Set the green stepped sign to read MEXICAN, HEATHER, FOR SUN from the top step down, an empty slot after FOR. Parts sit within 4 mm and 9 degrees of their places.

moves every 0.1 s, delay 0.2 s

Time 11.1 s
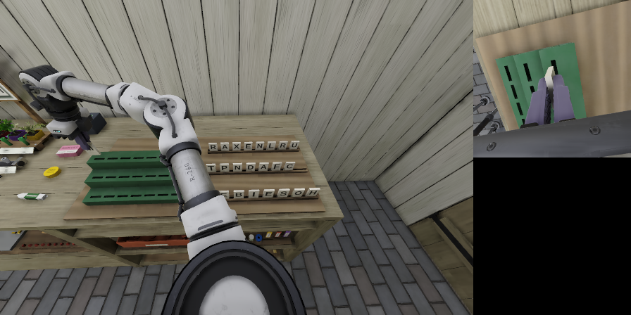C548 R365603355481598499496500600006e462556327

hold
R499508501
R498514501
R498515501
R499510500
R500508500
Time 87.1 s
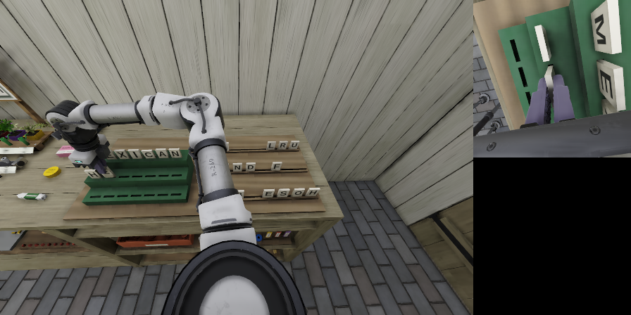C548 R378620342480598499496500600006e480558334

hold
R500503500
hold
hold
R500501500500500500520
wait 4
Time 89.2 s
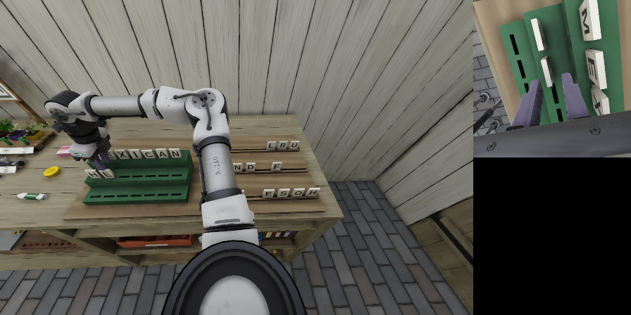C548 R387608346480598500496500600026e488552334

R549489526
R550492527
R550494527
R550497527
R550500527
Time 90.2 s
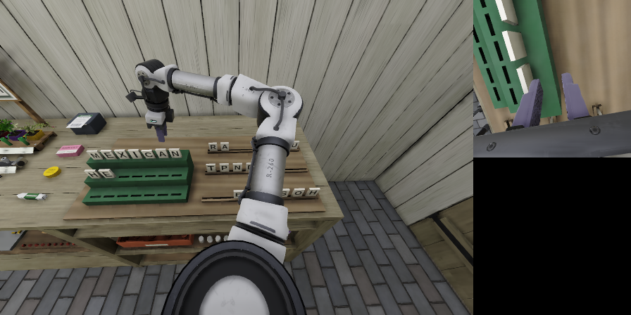C548 R437604372480598500496500600026e528553329

R552513522
R551514522
R550516522
R549518521
R548521521
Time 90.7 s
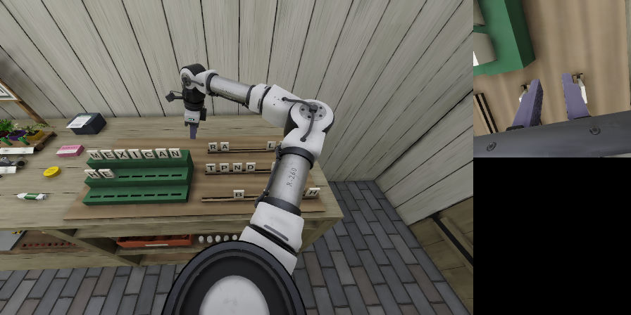C548 R462611383480598499496500600026e543559324

R545525520
R539528517500500500500
R527527512
R515523507
R505513502
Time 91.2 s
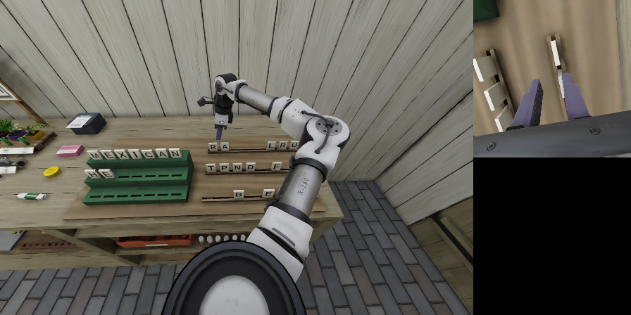C548 R482622392480598499496500600026e551567321

hold
R500500500
hold
hold
R499512500
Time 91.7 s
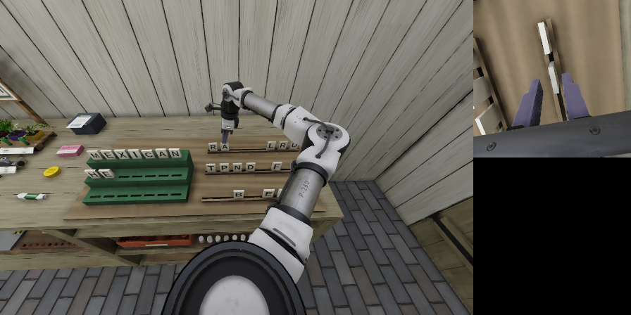C548 R484627393480598499496500600026e551569321

R500523500
R500527500
R500520500
R500510500
R500503500
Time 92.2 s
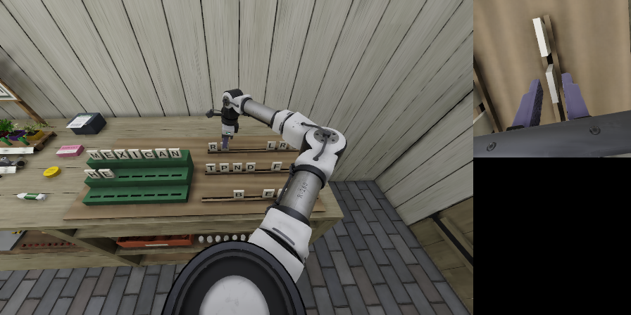C548 R486637392481598499497500600026e552575320

R500500500
R500500500500500500474
hold
hold
hold
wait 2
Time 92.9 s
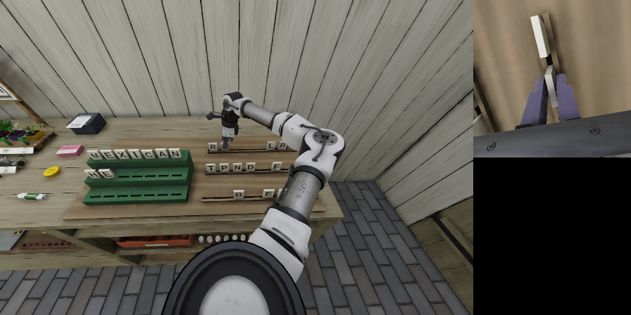C548 R484636393481598499496500600006e551573321

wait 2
R500488500
R499474499
R495458497
R489451494
R478452489
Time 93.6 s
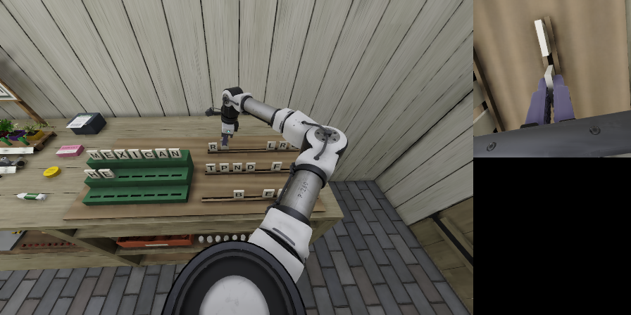C548 R485629391480598500497500600006e552571319

R468459483
R460467478
R456472475e485478504
R454476473
R454477472
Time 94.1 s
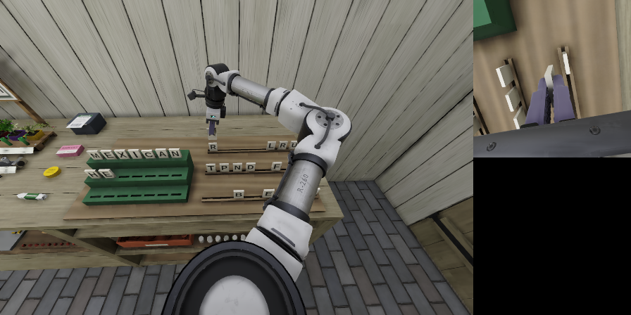C548 R468607384481598500496500600006e546557322

R454479472
R455479472
R454480471
R454481471
R452484471e470499512
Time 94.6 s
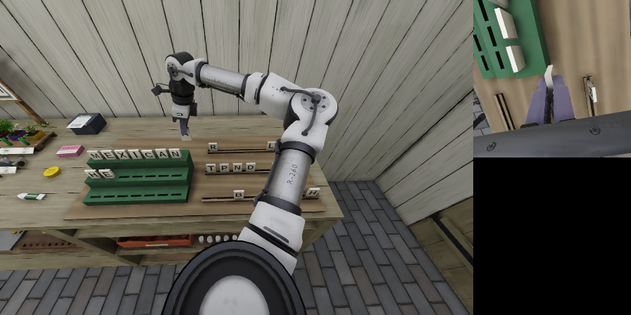C548 R442596368481598499496500600006e535549325

R451488472e468503513
R450496472e465502512
R450502473
R450511474
R451517477
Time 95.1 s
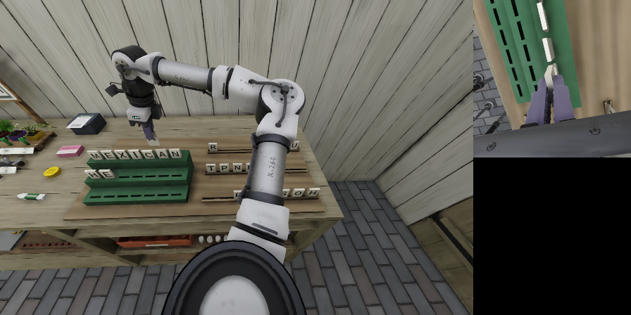C548 R417593354481598499496500600006e518548330

R453525479
R455529481
R460535484
R466537486
R477534491
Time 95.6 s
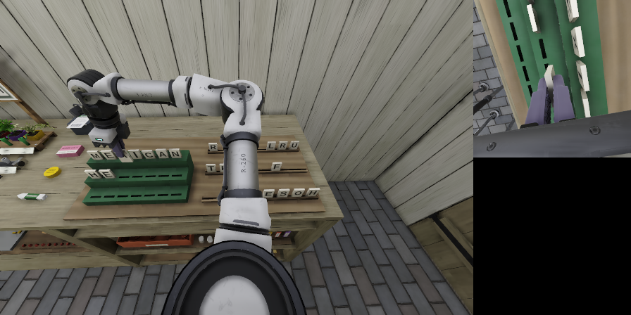C548 R397605345481598499496500600006e499552334

R488525495
R496513499
R499505499
hold
hold
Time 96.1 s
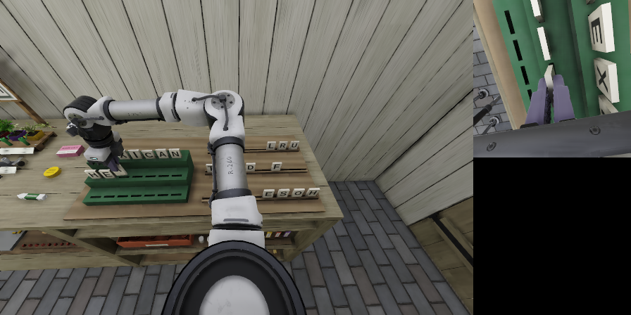C548 R390616342480598499496500600006e493556335

hold
R500504501
R501509501
R501512500
R500512500
R500511500
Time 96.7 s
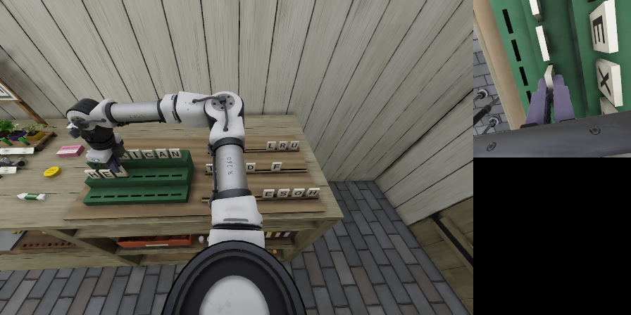C548 R391619342480598499496500600006e493558336

R500511500
R500507500
hold
hold
R500500500
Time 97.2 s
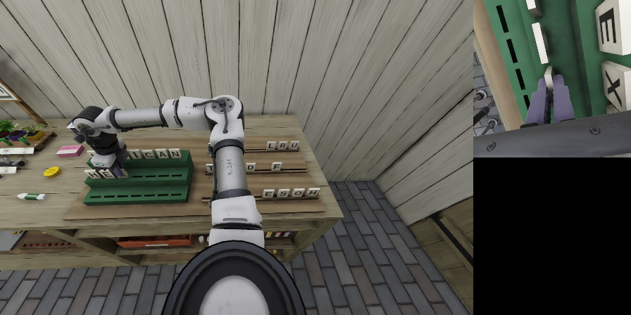C548 R390623342480598499496500600006e493560336

hold
R500500500500500500520
hold
hold
hold
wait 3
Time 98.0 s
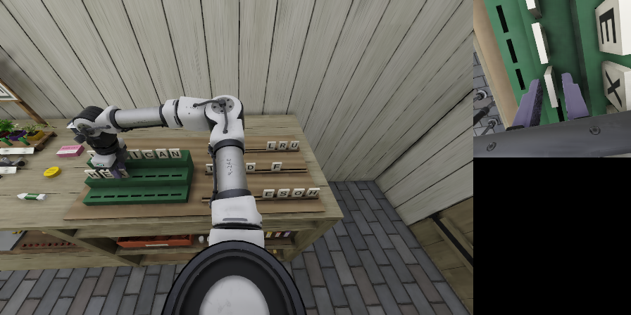C548 R390623342480598499496500600026e493560336

hold
R500489500
R503476500
R515466501
R530466502
R544475503
R552485503
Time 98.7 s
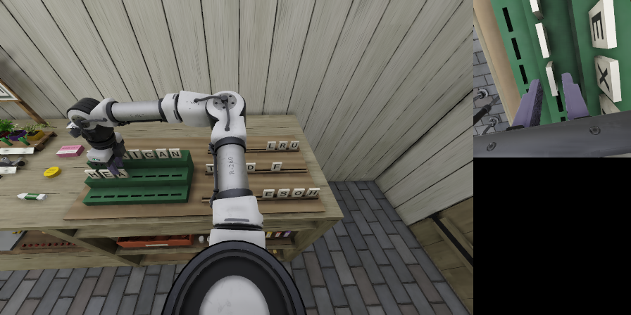C548 R394613342480598499496500600026e499554335

R556494503
R557498503
R557501503
R557503503
R557505504
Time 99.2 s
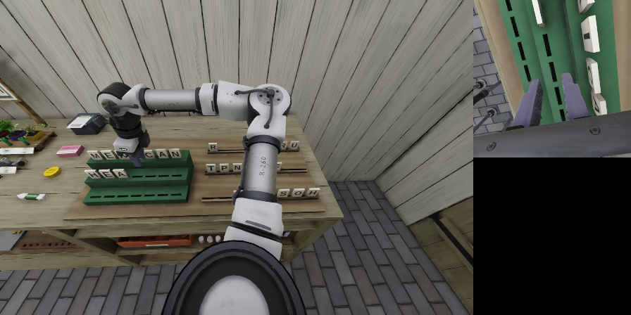C548 R421608344480598500496499600026e525552330

R556506505
R555508510
R553510515
R550515521
R546519524
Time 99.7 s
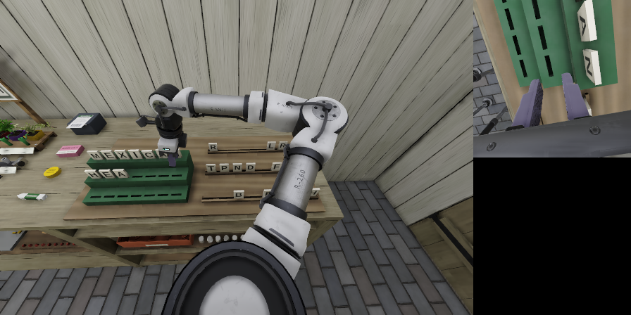C548 R449611347480598500496499600026e549556319

R540525525
R534529523
R522528516
R512523509
R504514502500500500500
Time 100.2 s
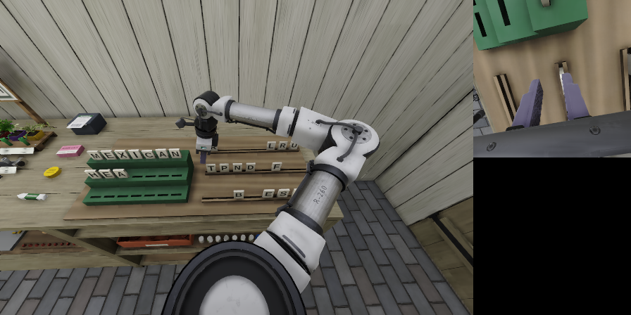C548 R469622359480598499496500600026e560565313

hold
R500500500
hold
hold
hold
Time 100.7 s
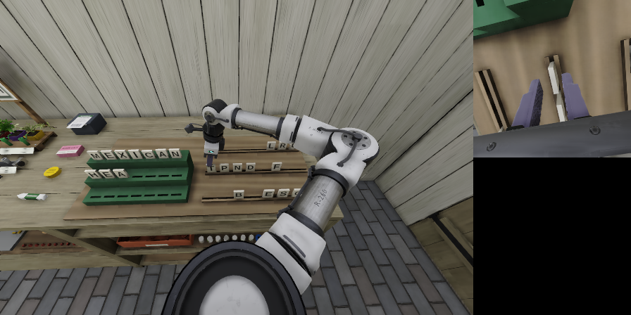C548 R471627360480598499496500600026e560566313

R500512500
R500524500
R500527499
R500520500
R500510500
hold
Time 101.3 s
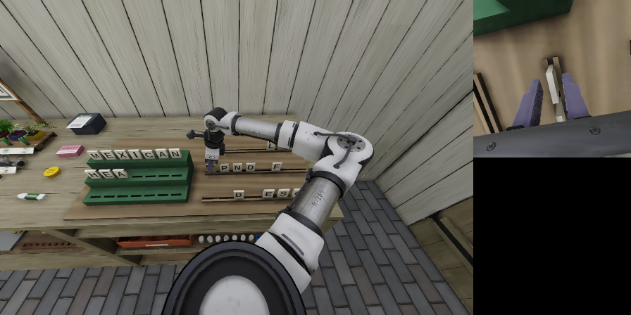C548 R471636360481598499496500600026e560570313

hold
R500500500500500500474
hold
hold
hold
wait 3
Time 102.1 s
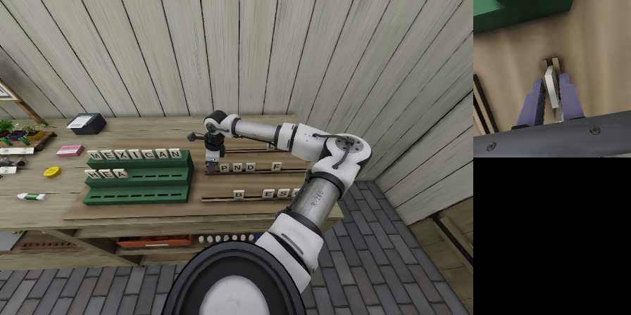C548 R471637360481598499496500600006e560571313

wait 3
R500488500
R499475499
R492462493
R484457486
R473460478
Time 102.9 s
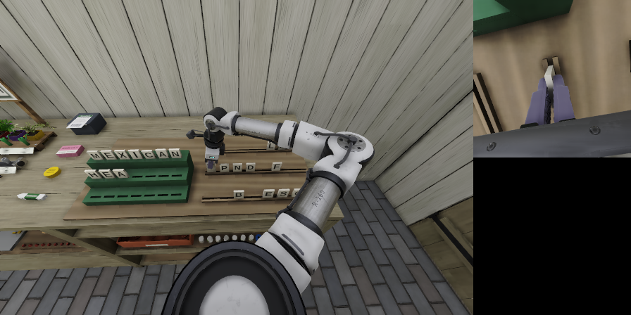C548 R470628359480598499497500600006e560567313

R464467474
R456475475
R451480479
R447485485
R445487491
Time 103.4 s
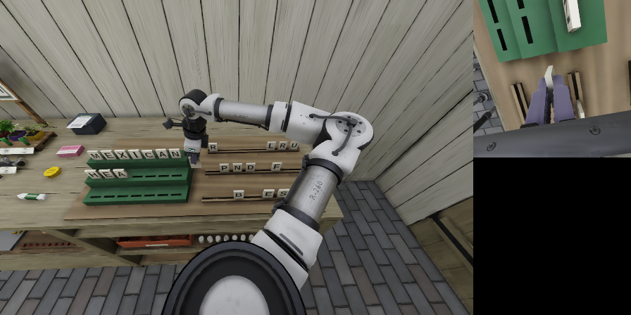C548 R452612348481598499496500600006e550556319

R443490495
R443493497
R443497497
R443501496
R446508496
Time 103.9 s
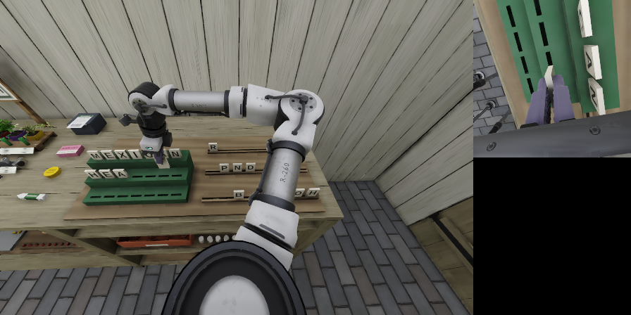C548 R423608344481598499496500600006e525552330

R451514496
R467519497
R482519498
R494513499
hold
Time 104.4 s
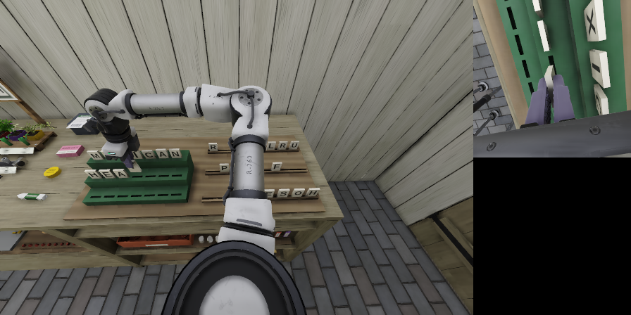C548 R404614343481598499496500600006e505555335

hold
hold
R501505501
R501510501
R500513501
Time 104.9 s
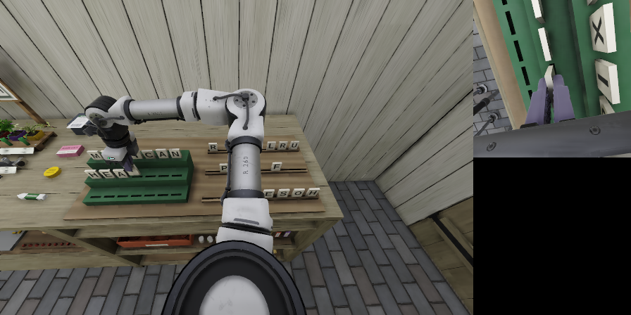C548 R403617343480598499496500600006e505556335

R500512500
R500511500
R500511500
R500507500
hold
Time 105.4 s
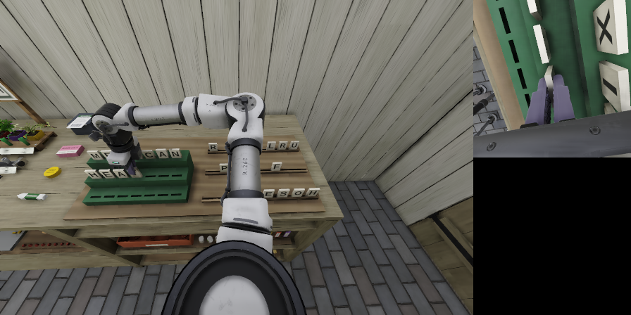C548 R403623343480598499496500600006e505558336

hold
R500500500500500500520
hold
hold
hold
hold
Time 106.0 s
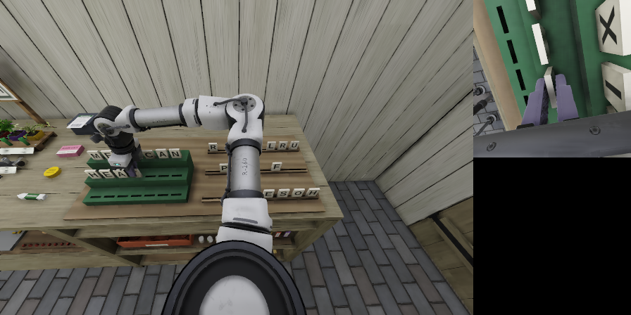C548 R403623343480598499496500600026e505559336

hold
hold
hold
R500486500
R503473500
R518464499
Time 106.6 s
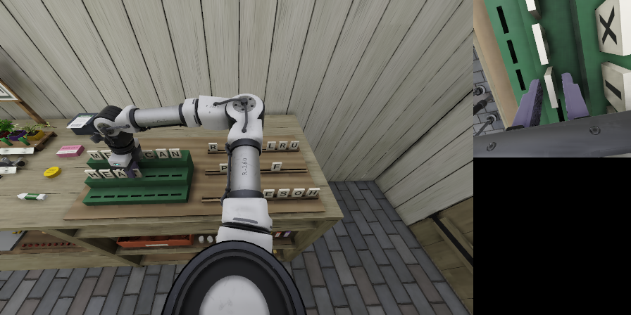C548 R403622343480598499496500600026e505558336

R536466497
R551474497
R557485496
R560496496
R561501496
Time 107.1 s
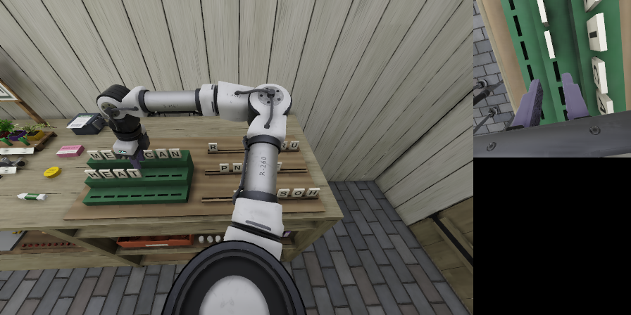C548 R421607342480598500496500600026e523551330

R562504496
R561504495
R561504495
R561503495
R561503496
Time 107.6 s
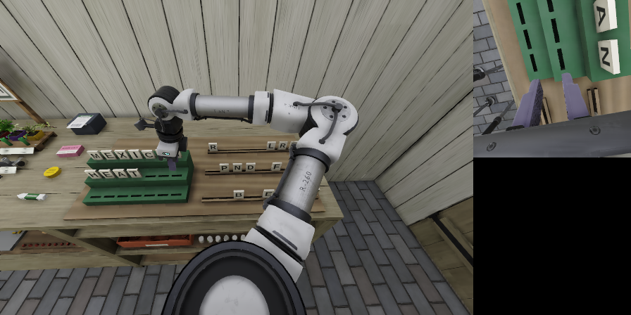C548 R451609340480598500496499600026e551553317

R560502496
R560502496
R560502496
R561502495
R561502495
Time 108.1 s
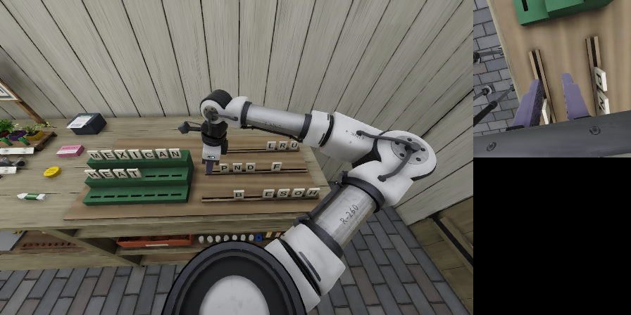C548 R485610337480598500496500600026e574559295

R560503495
R560503496
R560503496500500500500
R561504496
R561505496
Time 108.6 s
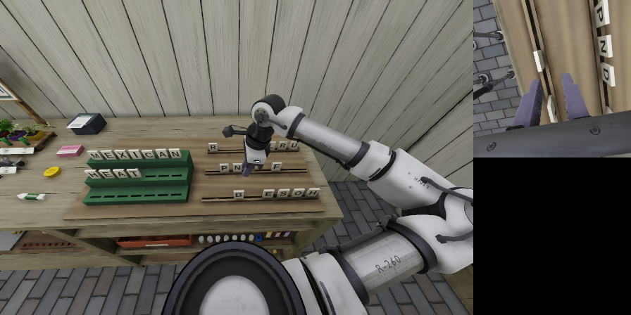C548 R516611335480598500496500600026e586567269

R560506496
R560507496
R560508496
R560510496
R559513496
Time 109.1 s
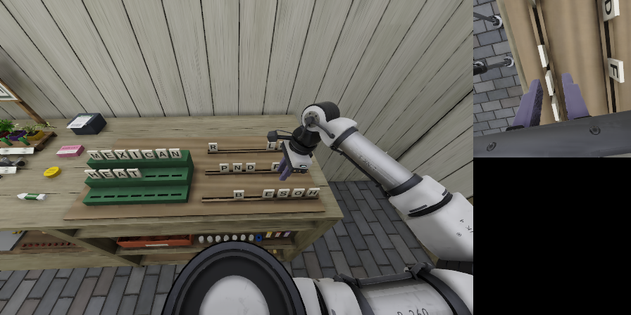C548 R546614333480598499496500600026e589573250

R556519496
R551523497
R535525498
R520522499
R507514500
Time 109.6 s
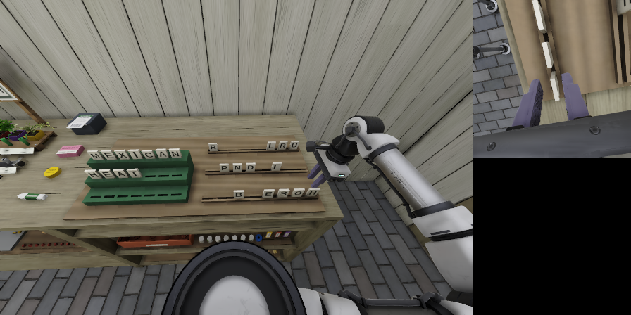C548 R570625331480598499496500600026e589579242

hold
hold
hold
R500500500
R500502500
R500512500
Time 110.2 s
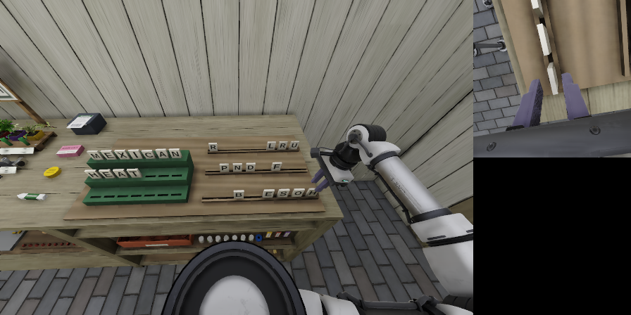C548 R571627331480598499496500600026e589581241

R500522499
R500525499
R500520500
R500511500
hold
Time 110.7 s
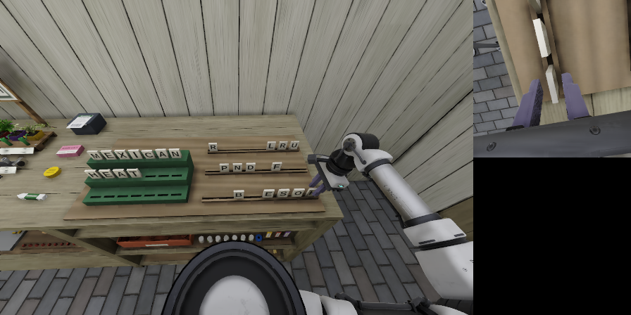C548 R571636331480598499496500600026e589585241

hold
R499499500501500500474
hold
R500500500500500500500
hold
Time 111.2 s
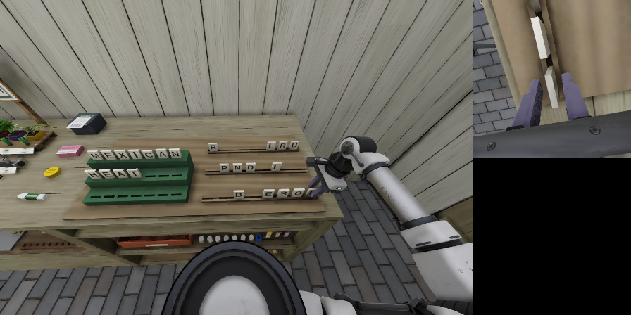C548 R571637331480598500496500600026e589586240

hold
hold
hold
hold
R500487500
R499473500
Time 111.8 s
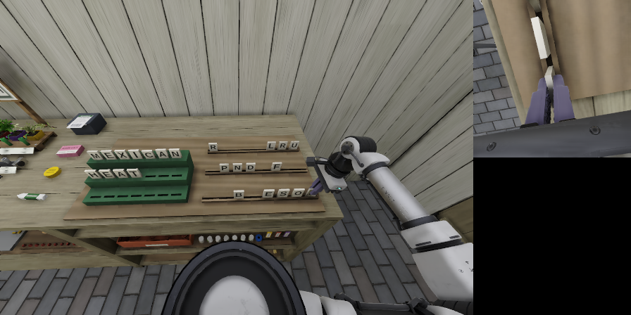C548 R571637331480598499496500600006e589586240

R495457500
R487451501
R472456503
R457468505
R446481505
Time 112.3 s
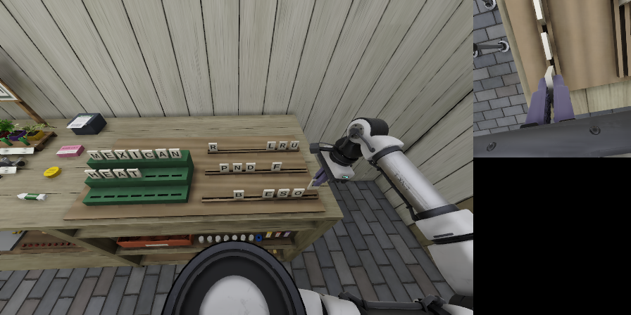C548 R563616331481598500496500600006e589576242

R443489505
R441494505
R441496506
R441497505
R441498505
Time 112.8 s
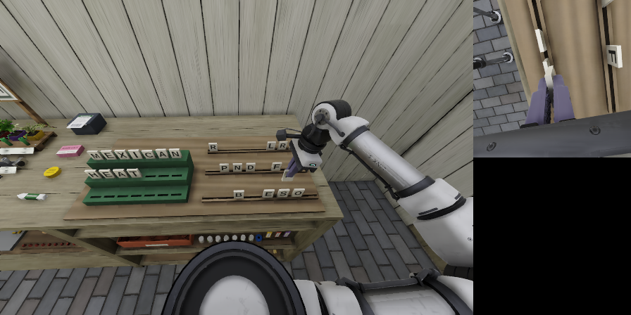C548 R534611334481598499496500600006e589570254

R441498505
R442497505
R442497505
R442496505
R441497504
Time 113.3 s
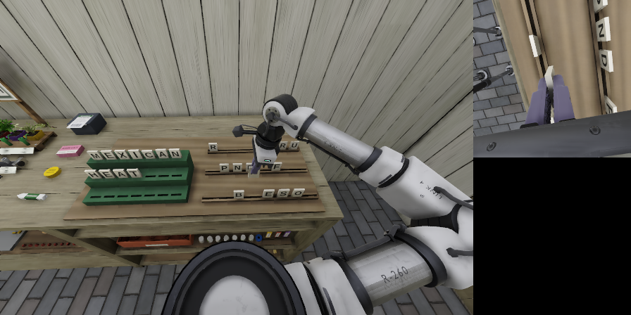C548 R508610337481598500496500600006e584565274

R441496504500500500500
R441496505
R442495505
R442495505
R442495504
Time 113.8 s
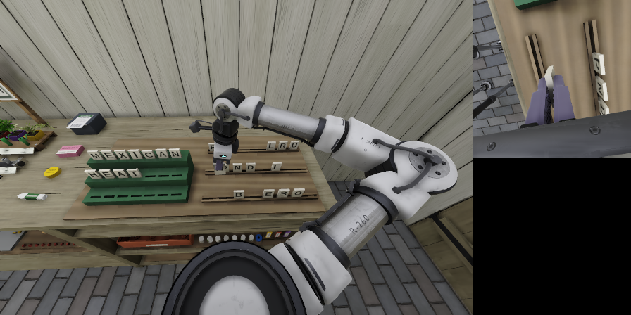C548 R478608339481598499496500600006e570558299

R441496504
R441496504
R441497504
R442498504500500500500
R442501504
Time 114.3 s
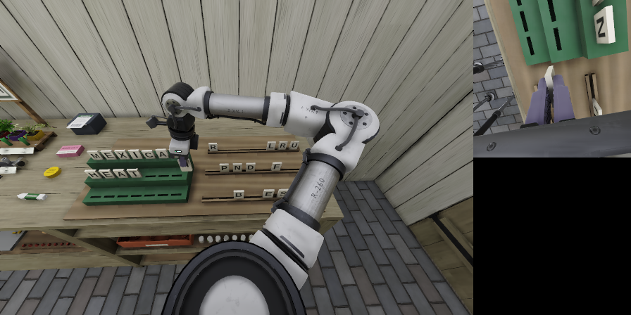C548 R448606341481598499496500600006e548552319

R442505505
R445512505
R451519504
R466523503
R481521502
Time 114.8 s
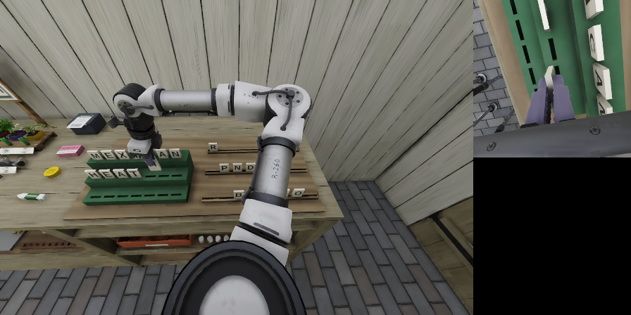C548 R418611343481598499496500600006e522552331

R494514501
hold
hold
hold
hold
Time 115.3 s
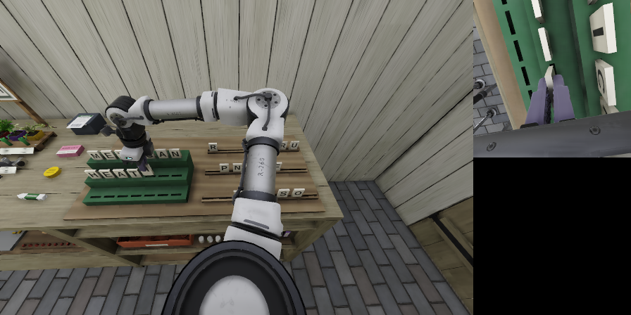C548 R415616343480598499496500600006e517554333

R500505501
R500509501
R499512500
R500511500
R500511500
R500511500
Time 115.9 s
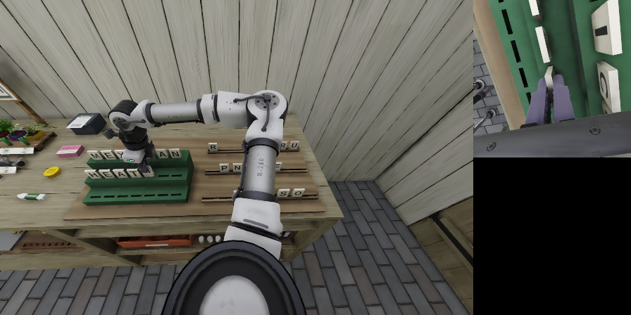C548 R415621343481598499496500600006e517556333

R500508500
hold
hold
R500501500500500500520
hold
hold
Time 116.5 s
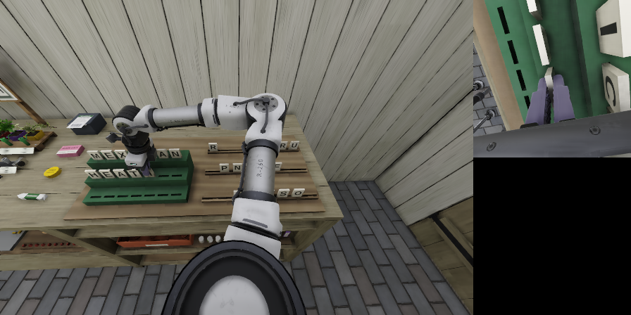C548 R415623343480598499496500600006e517558334

hold
R500500500
hold
hold
hold
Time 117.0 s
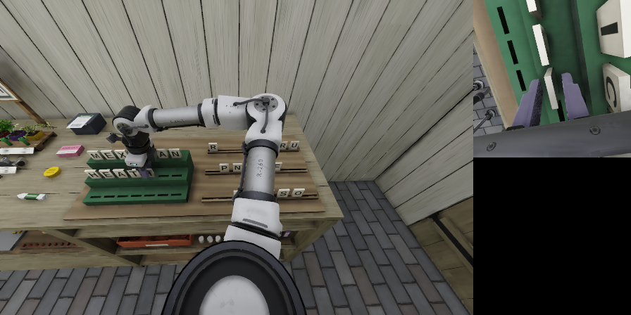C548 R415623343480598499496500600026e517558334

R500487500
R503474500
R517465498
R533466496
R547475494
R554486494
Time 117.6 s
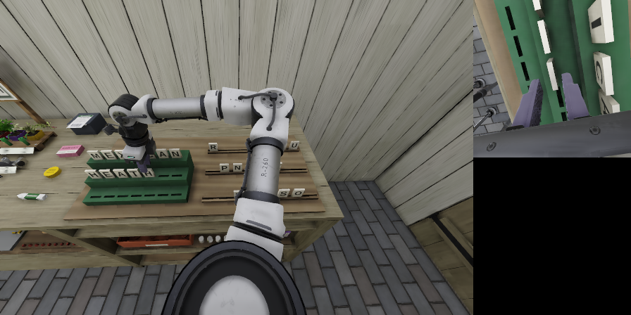C548 R421611342480598500496500600026e524552331

R558497493
R559502493
R559505492
R559504493
R559504493
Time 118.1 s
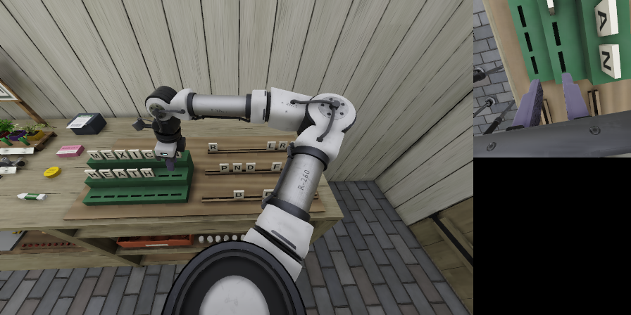C548 R450609339480598500496499600026e550552317

R559504493
R558504493
R558504493
R558505493
R558506492
